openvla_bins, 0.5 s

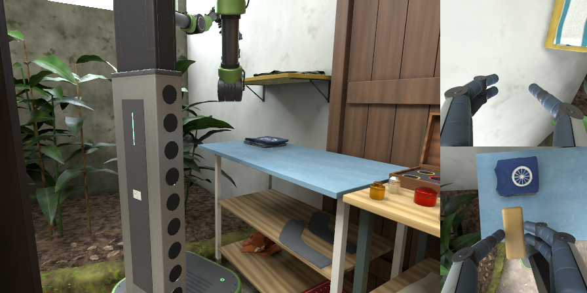R 67 -288 1444, 24 91 33, 54 15 -83, 29, tips 0 -23 145, 12 24 147, -12 24 147. L 121 -726 1845, 72 44 53, -45 88 -13, 50, tips 0 34 145, 12 -33 147, -12 -33 146. Base. Camera 1073, 0 -98 -18

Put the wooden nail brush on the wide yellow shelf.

123 46 119 132 123 121 30 128 128 128 128 128 128 128 128 128 128 128 128 128 128 128 102 128 128 128 128 128 128 128 128 128 128 128 128
